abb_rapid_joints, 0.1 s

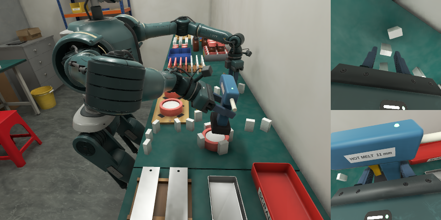R joints 107 55 -125 138 17 -73 -75, 477 -203 176, 87 -1 -50, -1 -100 0, 59. L joints 90 33 -103 64 -84 77 -136, 586 247 73, 1 -1 -100, 23 -97 1, 45. Torso joints 371. Base. Camera 351 -745 513, -12 84 -52, 99 9 -8
T_ROB_R: MoveAbsJ [107.5,55.0,-125.4,137.9,17.2,-73.1,-75.0], vmax, fine, tool0;
T_ROB_R: g_MoveTo 59.5;
T_ROB_L: MoveAbsJ [89.9,33.1,-103.2,64.4,-84.1,77.1,-136.2], vmax, fine, tool0;
T_ROB_L: g_MoveTo 44.9;
Set_torso [371.2];
Set_base [0.0,0.0,0.0];

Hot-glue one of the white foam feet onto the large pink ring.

T_ROB_R: MoveAbsJ [107.6,55.1,-125.3,138.1,17.4,-73.2,-75.0], vmax, fine, tool0;
T_ROB_R: g_MoveTo 57.9;
T_ROB_L: MoveAbsJ [87.6,32.1,-105.2,62.7,-84.0,73.4,-136.7], vmax, fine, tool0;
